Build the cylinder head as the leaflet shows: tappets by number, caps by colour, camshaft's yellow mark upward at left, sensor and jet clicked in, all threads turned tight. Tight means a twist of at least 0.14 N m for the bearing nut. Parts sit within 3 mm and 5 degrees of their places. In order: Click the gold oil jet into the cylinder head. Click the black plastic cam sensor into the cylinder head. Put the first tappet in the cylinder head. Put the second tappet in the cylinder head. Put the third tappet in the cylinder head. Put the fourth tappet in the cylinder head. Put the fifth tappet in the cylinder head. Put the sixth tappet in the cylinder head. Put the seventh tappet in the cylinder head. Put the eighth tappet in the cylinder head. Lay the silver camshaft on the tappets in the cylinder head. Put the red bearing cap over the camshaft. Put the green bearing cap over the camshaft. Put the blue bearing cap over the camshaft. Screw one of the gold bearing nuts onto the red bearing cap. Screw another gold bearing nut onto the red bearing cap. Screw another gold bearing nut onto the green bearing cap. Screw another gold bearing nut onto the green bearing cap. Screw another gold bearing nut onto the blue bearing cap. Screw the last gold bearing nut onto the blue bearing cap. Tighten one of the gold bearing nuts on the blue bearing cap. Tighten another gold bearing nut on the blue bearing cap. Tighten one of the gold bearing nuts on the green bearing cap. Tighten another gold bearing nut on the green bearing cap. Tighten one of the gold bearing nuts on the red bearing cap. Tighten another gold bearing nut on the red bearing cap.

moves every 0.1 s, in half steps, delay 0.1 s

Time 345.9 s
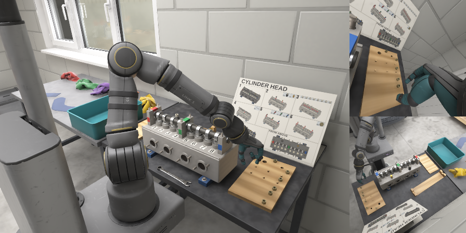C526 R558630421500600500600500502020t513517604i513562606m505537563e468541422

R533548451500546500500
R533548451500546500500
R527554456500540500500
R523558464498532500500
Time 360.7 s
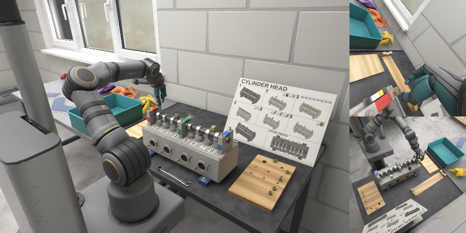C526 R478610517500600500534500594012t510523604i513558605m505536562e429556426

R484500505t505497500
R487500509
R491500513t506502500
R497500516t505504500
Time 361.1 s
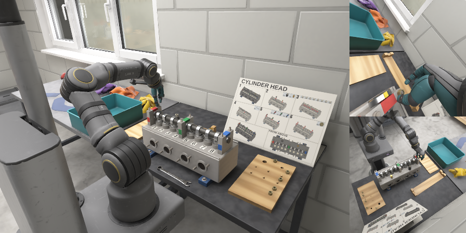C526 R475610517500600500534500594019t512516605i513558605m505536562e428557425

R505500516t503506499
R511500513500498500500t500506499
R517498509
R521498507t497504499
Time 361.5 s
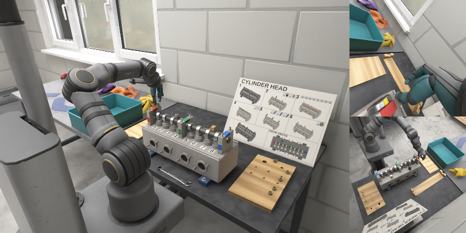C526 R475610520500600500534500594015t518519605i513558605m505536562e429558428

R522498500t495504499
R522500494t493503500
R519500487t492501500
R511500483t492498501
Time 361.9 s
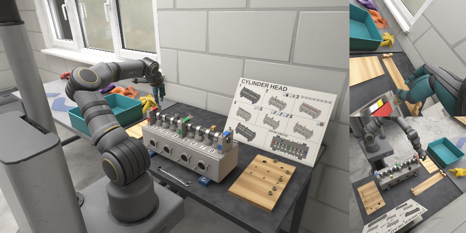C526 R478610520500600500534500594009t516526603i513558605m505536562e431557428

R503500482t495496501
R499500482t498496501
R495500486t501496501
R489500491t502496500
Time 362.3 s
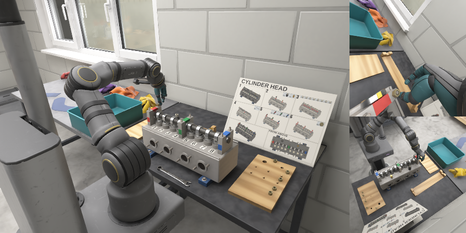C526 R479610517500600500534500594012t509523604i513558605m505536562e430555426

R488498497t502498500e490506497
R486498501t503499500e490508499
R486500505e492508503
R487500509t505501500e496506504
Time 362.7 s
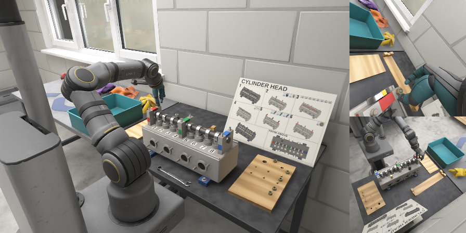C526 R477610516500600500533500594015t509519604i513558605m505536562e428556425

R491500513t505503500e499508508
R497500516t505505500
R505500518t504506499
R513498515t502507499
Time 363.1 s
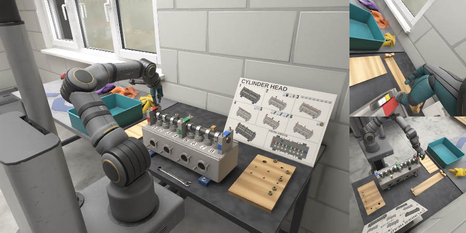C526 R474610519500600500533500594018t514516605i513558605m505536562e428558427

R517498511500498500500t500508499
R521498507t498507499
R522500500t496505499
R522500494t495502499
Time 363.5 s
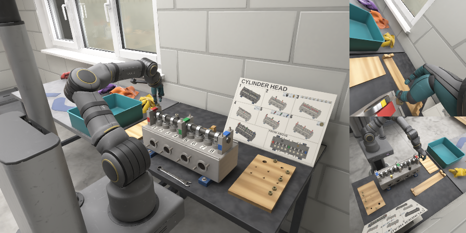C526 R476610521500600500533500595011t518524604i513558605m505536562e430558428

R519500487t493500500
R511500483t494497501
R505500482t496496501
R501500486t498495501
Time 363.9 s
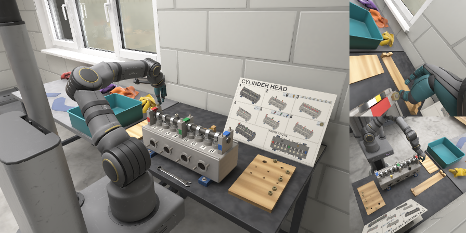C526 R479610519500600500533500595008t511526603i513558605m505536562e431556427

Rt500495501
Rt502497500
R502500498
Rt503499500
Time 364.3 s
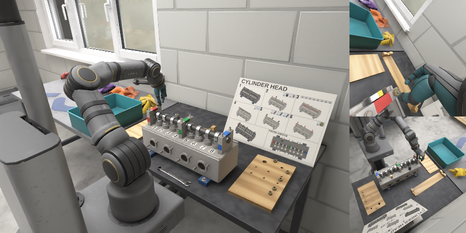C526 R479611517500600500533500595013t511522604i513558605m505536562e430556426

R502498498
Rt503498501
hold
R498498496
R492498495t503499500
R488498495
R484498499
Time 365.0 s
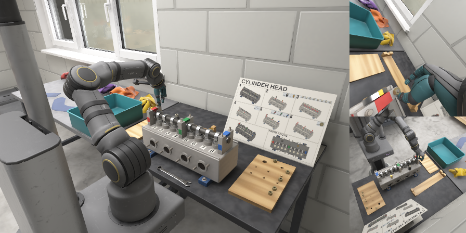C526 R478610517500600500533500595014t511521605i513558605m505536562e430555426

R484498503t504500500
R484498507
R491500511t505503500
R495500514t504505500
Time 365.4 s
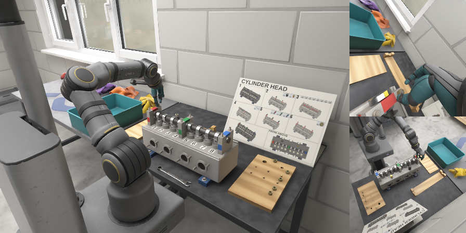C526 R475610517500600500532500595018t512517605i513558605m505536562e429556425

R503500516
R509498513500498502500t499505499
R513498511
R519498509t497503499
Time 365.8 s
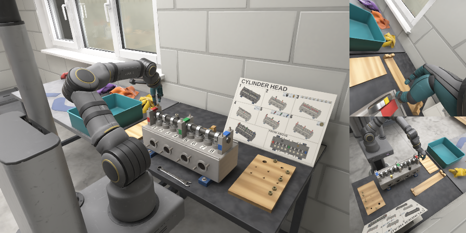C526 R474610519500600500532500595014t517520605i513558605m505536562e429557427

R520500503t495501500
R522500498t493502500e503504508
R520500495t491501500e500502502
R513500491t490499500
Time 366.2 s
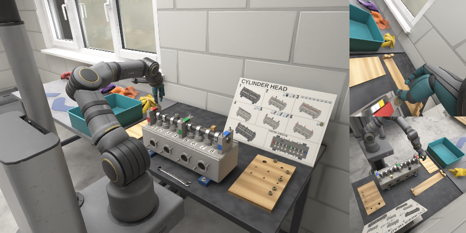C526 R477610521499600500532500595010t517525604i513558605m505536562e431557429

R507500491t493497500
R504500494t496496500
R504498496t500496500
R504498494t503498501
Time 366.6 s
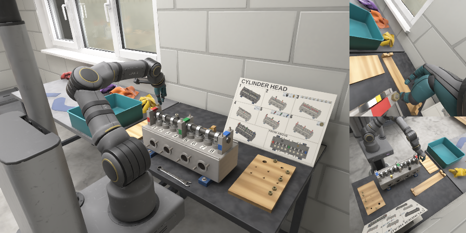C526 R478611519499600500532500595012t509523604i513558605m505536562e431557428

R503498490t504499501
R501500484
R495500484t503498500
R491500489t503497500
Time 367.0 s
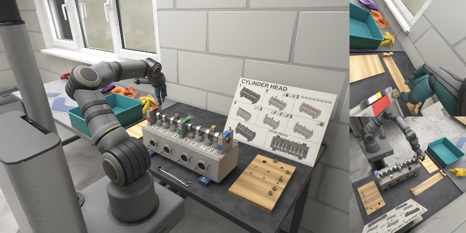C526 R479610518499600500532500595011t511523604i513558605m505536562e431556427

R488500495t504497500
R486500499
R484500503
R484498507t505501500
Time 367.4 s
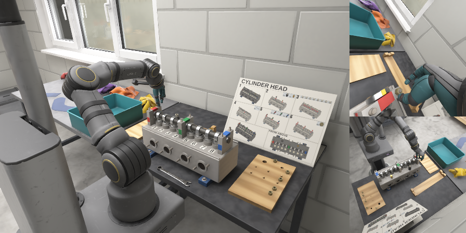C526 R477611516499600500532500595016t511518604i513558605m505536562e429555425

R489498511
R495500514t504504500
R503500514t502505500
R509500513t500505500
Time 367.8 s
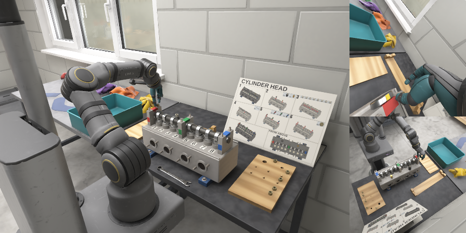C526 R474611518499600500532500595016t516519605i513558605m505536562e429557426

R513498511500498500500t499504500
R519500509t497504499
R520500505
R522500498t494502499
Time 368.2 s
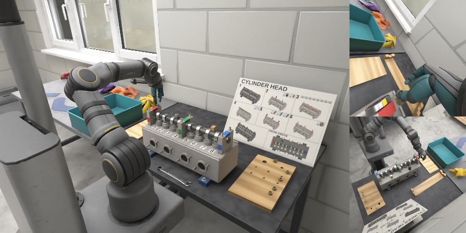C526 R475611521499600500531501595013t519522605i513558605m505536562e431557428

R521500490t491501500
R519498485t490499500
R511500485t492496501
R503500490t495494501
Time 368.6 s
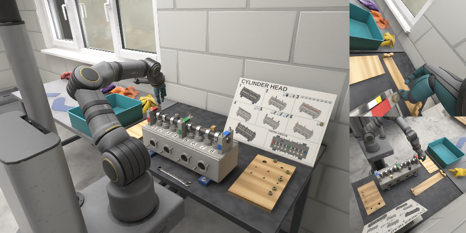C526 R479611519499600500531500595009t512525604i513558605m505536562e432556428

R499500492t501497501
Rt503498500
R502498494
R500500494t503499500
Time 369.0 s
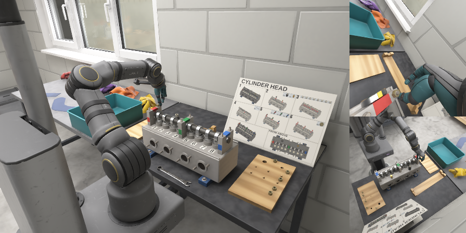C526 R479611518499600500531500595013t510522605i513558605m505536562e431555427

R497500492t503499500
R493498490t503498500
R487498493t504498501e487504493
R484498497t504497501
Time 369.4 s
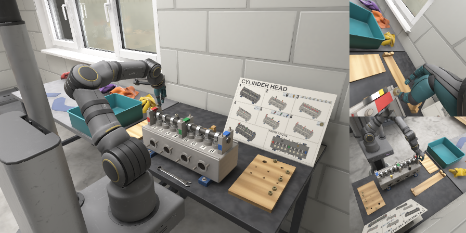C526 R478611517499600500531501595012t511522604i513558605m505536562e430555426

R484500503
R484500507t505500500
R489500511t505502500
R493500515
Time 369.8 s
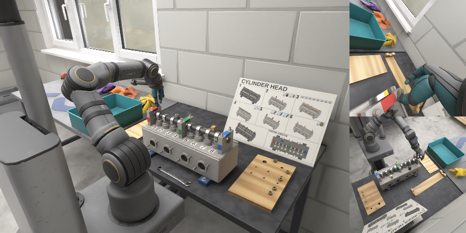C526 R476611517499600500531501595018t512517605i513558605m505536562e429556425

R501500516t503505499
R507500516500498500500t501505499
R513498511t499505499
R519498509t498504499
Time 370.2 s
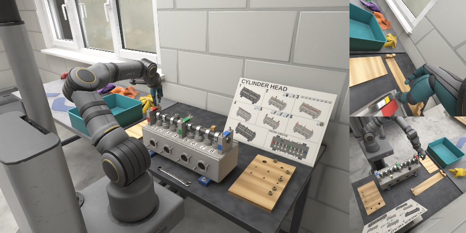C526 R475611520499600499530501595015t518520605i513558605m505536562e430557428

R520498503t495503500
R522498498t494502500
R521498490t491501500
R517498485t490498500
